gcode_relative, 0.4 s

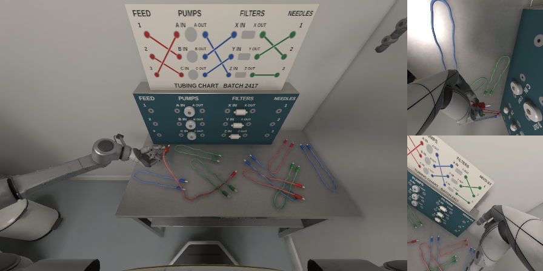R 411 -383 612, 0 0 -100, 100 0 0, 73, tips 9 -10 133, 17 112 134, 7 47 80, -11 44 71. L 534 186 171, 40 -91 6, 17 14 98, 2, tips 16 -38 134, 17 -63 135, 7 -48 67, -12 -47 60. Base. Head 0 46. Camera 134 0 687, 69 0 -72, 0 -100 0

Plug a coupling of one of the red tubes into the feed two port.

T1 G91 G1 X0.3 Y0.2 Z0.0 A0.0 B0.0 C0.0 S74.0
T2 G91 G1 X68.6 Y67.9 Z4.1 A-4.3 B-4.2 C11.1 S0.0
